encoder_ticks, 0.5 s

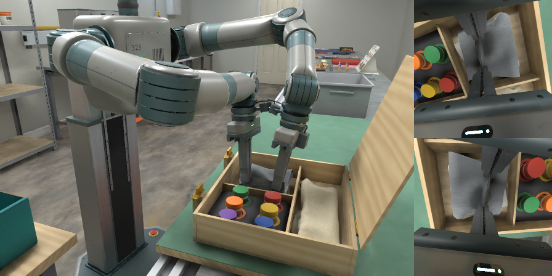R joints 85 20 -97 117 -105 89 -83, 505 -41 38, 12 -8 -99, 2 -100 8, 2. L joints 101 6 -120 84 -66 62 68, 597 -40 40, -12 -8 -99, -2 100 -8, 3. Torso joints 667. Base. Camera 820 -776 447, -49 80 -35, 85 52 1
3020,2277,940,3383,857,3065,1099,2,3202,2121,686,3006,1302,2750,2821,3,667,0,0,2048

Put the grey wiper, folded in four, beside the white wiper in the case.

3009,2279,934,3381,842,3055,1096,2,3191,2118,679,3000,1295,2745,2827,1,667,0,0,2048
